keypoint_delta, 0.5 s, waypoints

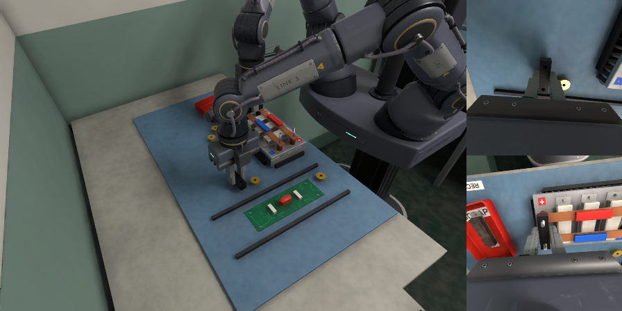R 29 461 714, 1 100 0, 49 0 -87, 19. L -24 512 471, 0 100 0, 85 0 53, 17. Base. Camera 551, -4 68 73, 100 6 0

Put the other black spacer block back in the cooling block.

R491467496489499506507500493 L585415561470500500530500498 B500500500
